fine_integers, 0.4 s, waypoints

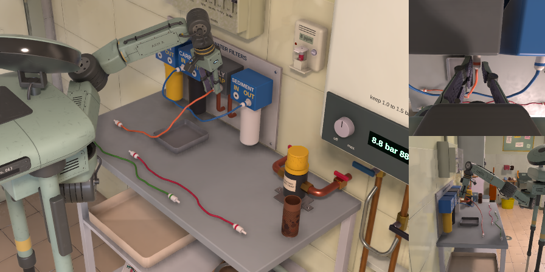R 784 91 213, 28 4 -96, 5 -100 -2, 21. Base. Camera -373 -1306 1190, 53 66 -54, 78 -62 0
78383,9073,21339,-30793,-755,-4368,2071,0,0,0

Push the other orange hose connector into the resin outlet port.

76324,9884,23768,-30751,-1518,-4492,2968,27,0,-1
